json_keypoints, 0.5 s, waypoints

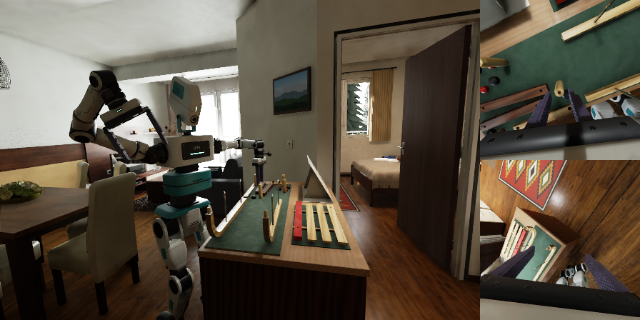R 408 -435 445, 27 32 -91, -60 -68 -41, 128. L 278 432 138, -1 0 -100, 16 -99 -1, 44. Base. Camera 1139 -813 504, -63 76 -14, 77 63 -5
{"right": {"points": [376.2, -473.4, 554.4, 452.5, -384.5, 476.0, 363.5, -485.6, 414.6]}, "left": {"points": [279.1, 431.9, 257.9, 283.3, 401.0, 137.7, 273.4, 464.0, 138.1]}, "base": [0.0, 0.0, 0.000]}

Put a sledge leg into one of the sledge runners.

{"right": {"points": [376.4, -472.9, 554.6, 452.7, -384.1, 476.1, 363.7, -485.1, 414.7]}, "left": {"points": [277.8, 433.2, 195.3, 283.0, 401.9, 75.2, 273.1, 464.9, 75.3]}}
